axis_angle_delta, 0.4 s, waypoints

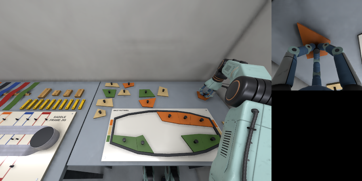R 538 -331 30, 1 -1 -100, -50 87 -1, 9, tips 0 -13 146, 10 5 147, -12 6 146. Base. Head 0 46. Camera 68 210 562, 69 0 -72, 0 -100 0

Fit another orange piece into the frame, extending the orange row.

position: -1.1 2.4 3.8; rotation: 0.00 0.00 -1.00 8.0; gripper: 0.0; thumb: 0.0 0.7 -0.3; index: -0.9 -0.5 -0.5; middle: 0.9 -0.4 -0.5
base: 0.0 0.0 0.0
